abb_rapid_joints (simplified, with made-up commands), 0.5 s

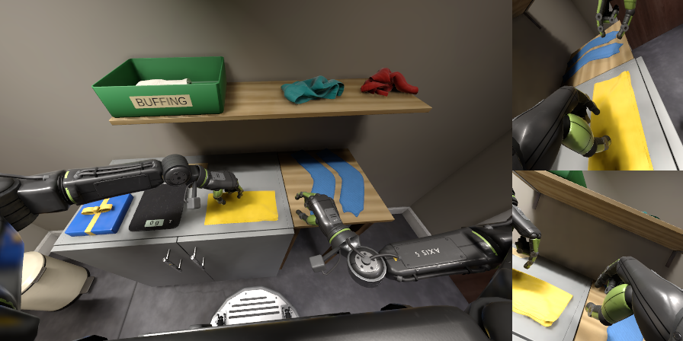R joints 65 68 -124 144 -50 -72 124, 365 -162 910, 60 33 -73, 77 0 64, 17, tips 15 24 124, 15 69 125, 6 43 74, -10 40 66, -22 39 59. L joints 80 44 -100 109 85 -35 -9, 432 54 870, 2 -9 -100, -32 94 -9, 26, tips 15 -19 125, 15 -75 125, 7 -44 74, -10 -41 66, -21 -39 60. Torso joints 413. Base. Camera 101 -7 1380, 67 -5 -74, -8 -100 0
T_ROB_R: MoveAbsJ [65.3,67.8,-124.1,143.7,-49.6,-71.8,123.8], v10, fine, tool0;
T_ROB_R: g_MoveTo 16.8;
T_ROB_R: Set_thumb [14.9,24.4,124.2];
T_ROB_R: Set_index [15.4,69.1,125.1];
T_ROB_R: Set_middle [6.3,43.4,73.8];
T_ROB_R: Set_ring [-9.9,40.1,66.2];
T_ROB_R: Set_little [-21.5,39.3,59.2];
T_ROB_L: MoveAbsJ [80.4,44.4,-100.0,108.7,84.6,-34.8,-9.0], v10, fine, tool0;
T_ROB_L: g_MoveTo 25.9;
T_ROB_L: Set_thumb [14.7,-18.6,124.6];
T_ROB_L: Set_index [15.3,-75.1,125.4];
T_ROB_L: Set_middle [6.5,-43.9,74.0];
T_ROB_L: Set_ring [-10.1,-40.6,66.1];
T_ROB_L: Set_little [-21.2,-38.7,59.5];
Set_torso [413.2];
Set_base [0.0,0.0,0.0];

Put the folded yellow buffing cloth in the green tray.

T_ROB_R: MoveAbsJ [65.2,67.8,-124.1,143.7,-49.6,-71.8,123.8], v10, fine, tool0;
T_ROB_R: g_MoveTo 16.6;
T_ROB_R: Set_thumb [15.0,24.4,124.2];
T_ROB_R: Set_index [15.3,69.2,125.1];
T_ROB_R: Set_middle [6.2,43.3,73.8];
T_ROB_R: Set_ring [-9.9,40.1,66.3];
T_ROB_R: Set_little [-21.3,39.3,59.3];
T_ROB_L: MoveAbsJ [79.5,34.1,-97.9,97.2,98.4,-44.1,-32.5], v100, fine, tool0;
T_ROB_L: g_MoveTo 25.8;
T_ROB_L: Set_thumb [14.9,-18.7,124.6];
T_ROB_L: Set_index [14.5,-75.6,125.4];
T_ROB_L: Set_ring [-10.1,-40.7,65.9];
T_ROB_L: Set_little [-20.8,-38.8,59.5];
Set_base [0.0,0.1,0.0];
